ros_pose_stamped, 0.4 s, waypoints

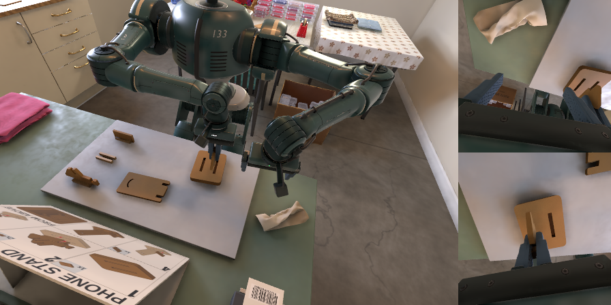R 360 140 909, 0 0 -100, 13 -99 0, 8. L 399 302 950, -35 -4 -94, 12 -99 0, 110. Base. Camera 803 278 1418, -67 -14 -73, -29 95 9
right_pose: {position: {x: 0.3605, y: 0.1402, z: 0.9091}, orientation: {x: -0.998, y: -0.065, z: 0.001, w: 0.001}}
right_gripper: {position: 0.0075}
left_pose: {position: {x: 0.3987, y: 0.3016, z: 0.9496}, orientation: {x: 0.982, y: 0.060, z: -0.177, w: 0.011}}
left_gripper: {position: 0.1100}
base: {forward: 0.0000, left: 0.0000, turn_left: 0.000}

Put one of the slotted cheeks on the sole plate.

right_pose: {position: {x: 0.3640, y: 0.1463, z: 0.8844}, orientation: {x: -0.998, y: -0.066, z: 0.005, w: 0.025}}
right_gripper: {position: 0.0000}
left_pose: {position: {x: 0.3987, y: 0.3018, z: 0.9494}, orientation: {x: 0.982, y: 0.060, z: -0.177, w: 0.011}}
base: {forward: 0.0000, left: 0.0001, turn_left: 0.000}
